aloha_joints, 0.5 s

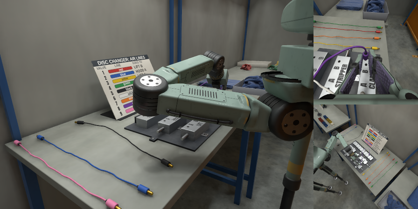R joints -12 97 72 135 91 49 -24, 349 -451 122, -23 -75 -62, -96 29 1, 15. Torso joints 605. Base. Camera 438 567 362, 22 -93 -31, -97 -22 -2
[-0.215, 1.687, 1.256, 2.354, 1.582, 0.857, -0.424, 0.12, 0.605, 0.000, 0.000, 0.000]

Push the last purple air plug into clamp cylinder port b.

[-0.238, 1.659, 1.308, 2.393, 1.643, 0.835, -0.435, 0.00, 0.605, 0.000, 0.000, 0.000]
